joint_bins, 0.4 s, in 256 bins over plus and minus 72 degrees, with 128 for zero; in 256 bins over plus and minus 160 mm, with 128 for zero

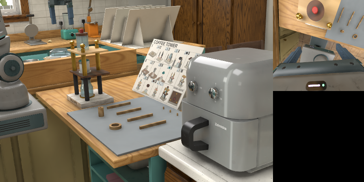R joints -16 -13 5 111 1 81 -1, 344 112 1294, 2 1 -100, 37 -93 0, 110. Torso joints 599. Base. Camera -154 -1482 1422, 46 85 -27, 87 -48 -5

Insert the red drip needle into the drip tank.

128 127 128 128 128 128 128 254 128 128 128 128
